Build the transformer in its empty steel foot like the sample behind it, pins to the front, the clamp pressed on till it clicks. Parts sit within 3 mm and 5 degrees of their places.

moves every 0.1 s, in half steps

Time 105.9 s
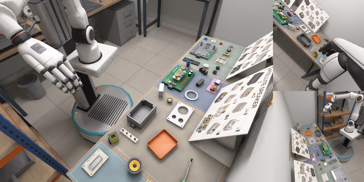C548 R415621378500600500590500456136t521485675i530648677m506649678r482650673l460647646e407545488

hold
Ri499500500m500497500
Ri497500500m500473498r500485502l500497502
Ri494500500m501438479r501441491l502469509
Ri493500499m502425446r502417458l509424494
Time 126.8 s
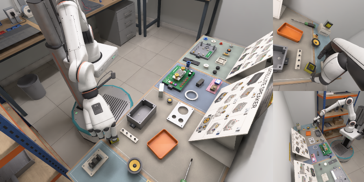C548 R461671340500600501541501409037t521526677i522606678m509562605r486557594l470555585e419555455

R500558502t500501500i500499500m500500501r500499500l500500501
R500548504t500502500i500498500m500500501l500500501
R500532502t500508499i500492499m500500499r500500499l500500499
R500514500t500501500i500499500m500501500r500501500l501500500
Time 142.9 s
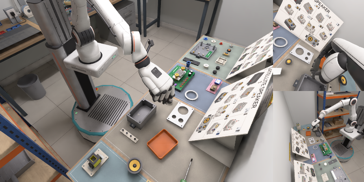C548 R518654371501600501574500433030t522531677i522601678m509564589r485561579l469560572e430552467

R426498442498544502500
R424498441498544504500
R424496441498544504500
R426496440498544504500
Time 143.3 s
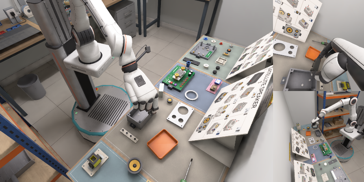C548 R501654359501600501548500412030t522531677i522601678m509564589r485561579l469560572e427551466

R426496440500544504500
R426496440500544504500
R424496439498544504500
R424498441498546504500
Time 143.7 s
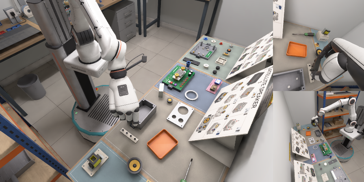C548 R487653348501600501521501402030t522531677i522601678m509564589r485561579l469560572e426553463

R426498440498546504500
R426496440498544504500
R424498439498544504500
R426498442498544504500
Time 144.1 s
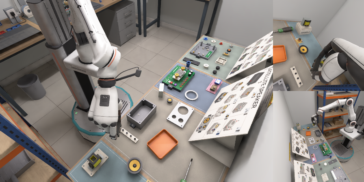C548 R471654335501600501487501401030t522531677i522601678m509564589r485561579l469560572e427556456

R426500440500546504500
R424500439500546504500
R426504440498544504500
R426508442498544504500
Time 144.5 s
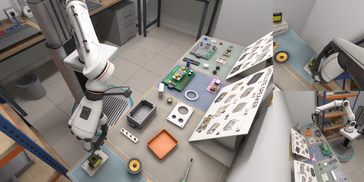C548 R454654322501600501454501411030t522531677i522601678m509564589r485561579l469560572e428562446

R443528453500534502500
R465552472500520502500
R485558488498510504500
R496546498
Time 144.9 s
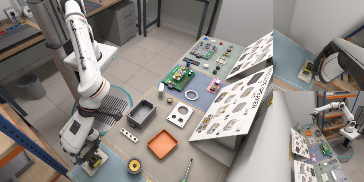C548 R443664313501600501436501424030t522531677i522601678m509564589r485561579l469560572e429569437

R502526502
hold
R500498502500500500500
hold
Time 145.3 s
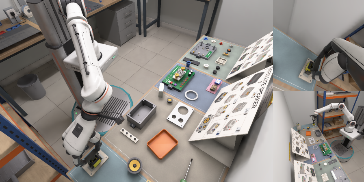C548 R443668313500600500435500424030t522531677i522601678m509564589r485561579l469560572e429570436

hold
R500502502
R500508500
R500514500
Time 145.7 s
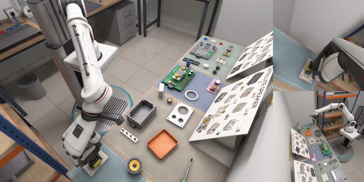C548 R443669313500600500435500424030t522531677i522601678m509564589r485561579l469560572e429571435

R500518502498500500500
R500518504
R500518504
R500514502t503526494
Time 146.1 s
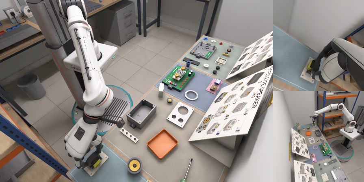C548 R443674313500600500435500424030t522531677i522601678m509564589r485561579l469560572e430572434

R498508502
hold
R500500504
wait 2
Rt502524495i502477495
